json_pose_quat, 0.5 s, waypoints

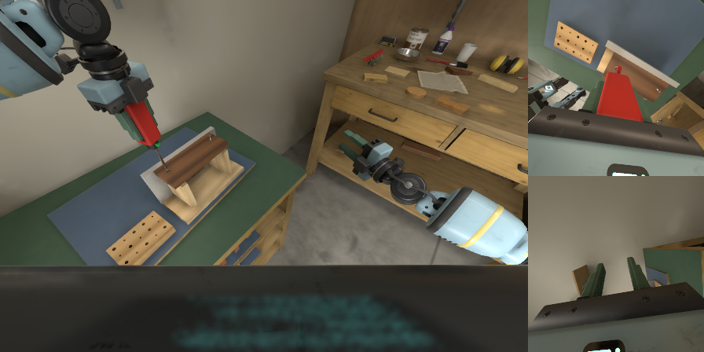R 559 -249 197, 87 49 1, 2 0 -100, 40. L 465 272 312, 2 0 -100, 94 -33 1, 42. Base. Head 0 50. Camera 92 -1 584, 64 0 -77, 0 -100 0
{"right": {"position": [0.559, -0.249, 0.197], "rotation": [0.612, -0.609, 0.352, -0.363], "gripper": 0.040}, "left": {"position": [0.465, 0.272, 0.312], "rotation": [0.004, 0.816, 0.578, 0.007], "gripper": 0.042}, "base": [0.000, 0.000, 0.000], "head": [-0.001, 0.873]}

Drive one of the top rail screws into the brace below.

{"right": {"position": [0.560, -0.249, 0.196], "rotation": [0.611, -0.609, 0.352, -0.362]}, "left": {"position": [0.465, 0.273, 0.297], "rotation": [0.003, 0.819, 0.574, 0.000], "gripper": 0.032}}
